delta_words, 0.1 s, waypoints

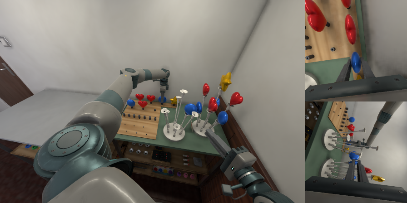R 263 411 282, -21 12 97, -2 -99 12, 9. L 92 584 769, 0 100 0, 17 0 99, 36. Base. Head 46 38. Camera 651, 0 62 79, 100 0 0

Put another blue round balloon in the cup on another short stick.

R right 0 tipaway 0 open 1 L up 1 tipaway 0 close 1 B500500500 E499500
